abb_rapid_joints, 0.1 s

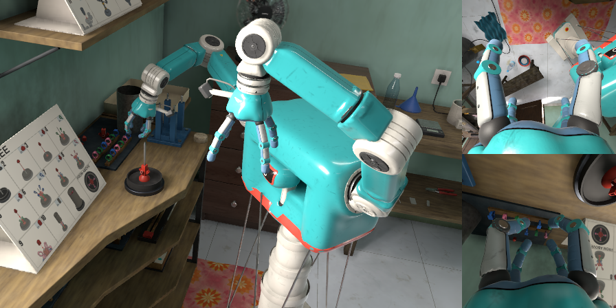R joints 60 113 -54 125 92 -77 17, 371 -492 956, 23 -20 -95, 94 30 17, 42, tips 0 -28 123, 28 0 123, 0 28 123, -28 0 123. L joints 140 57 -91 70 -47 115 -41, 412 204 1261, 0 0 -100, 0 -100 0, 126, tips 0 73 123, 73 0 123, 0 -73 123, -73 0 123. Torso joints 354. Base. Camera 864 818 1679, -49 -72 -49, -85 51 10
T_ROB_R: MoveAbsJ [60.5,112.9,-53.6,125.1,92.1,-76.8,17.3], vmax, fine, tool0;
T_ROB_R: g_MoveTo 42.0;
T_ROB_R: Set_thumb [0.0,-27.9,122.9];
T_ROB_R: Set_index [27.8,0.0,123.0];
T_ROB_R: Set_middle [0.0,27.5,123.0];
T_ROB_R: Set_ring [-27.7,0.0,123.1];
T_ROB_L: MoveAbsJ [140.1,56.6,-91.4,70.5,-47.0,115.0,-41.0], vmax, fine, tool0;
T_ROB_L: g_MoveTo 126.1;
T_ROB_L: Set_thumb [0.0,72.7,123.1];
T_ROB_L: Set_index [72.8,0.0,123.1];
T_ROB_L: Set_middle [0.0,-72.8,123.1];
T_ROB_L: Set_ring [-72.8,0.0,123.1];
Set_torso [353.9];
Set_base [0.0,0.0,0.0];

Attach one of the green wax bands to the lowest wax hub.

T_ROB_R: MoveAbsJ [54.4,116.7,-59.0,124.7,82.4,-64.0,23.1], vmax, fine, tool0;
T_ROB_R: g_MoveTo 42.1;
T_ROB_R: Set_thumb [0.0,-28.0,122.9];
T_ROB_R: Set_index [27.9,0.0,122.9];
T_ROB_R: Set_middle [0.0,27.6,122.9];
T_ROB_R: Set_ring [-27.8,0.0,123.0];
T_ROB_L: MoveAbsJ [140.1,56.6,-91.4,70.6,-47.0,115.0,-41.0], vmax, fine, tool0;
